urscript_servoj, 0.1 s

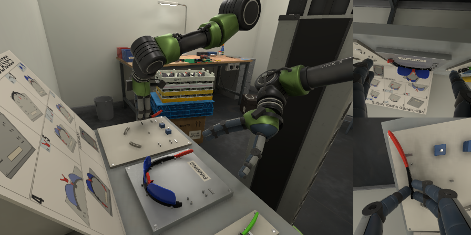R joints 8 -14 90 -46 -83 -76, 327 -346 37, -2 -9 -100, 21 97 -10, 1, tips 0 -10 145, 12 8 147, -12 8 147. L joints -89 -12 75 -52 -98 15, 277 -22 51, 77 -28 -57, 29 95 -6, 126, tips 0 75 145, 12 -74 147, -12 -74 147. Torso joints 793. Base. Camera 614 184 313, -59 -69 -43, -77 63 4
servoj([0.1313, -0.2457, 1.5648, -0.7998, -1.4487, -1.3328]) # right
rq_move(253) # right
set_thumb([0.000, -0.010, 0.145]) # right
set_index([0.012, 0.008, 0.147]) # right
set_middle([-0.012, 0.008, 0.147]) # right
servoj([-1.5608, -0.2040, 1.3013, -0.9150, -1.7044, 0.2685]) # left
rq_move(0) # left
set_thumb([0.000, 0.075, 0.145]) # left
set_index([0.012, -0.074, 0.147]) # left
set_middle([-0.012, -0.074, 0.147]) # left
set_torso([0.793])
set_base([0.000, 0.000, 0.0000])

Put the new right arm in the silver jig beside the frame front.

servoj([0.0096, -0.2479, 1.6313, -0.7693, -1.5779, -1.2960]) # right
rq_move(255) # right
set_thumb([0.000, -0.006, 0.143]) # right
set_index([0.012, 0.003, 0.145]) # right
set_middle([-0.012, 0.004, 0.145]) # right
set_base([0.000, 0.000, -0.0003])
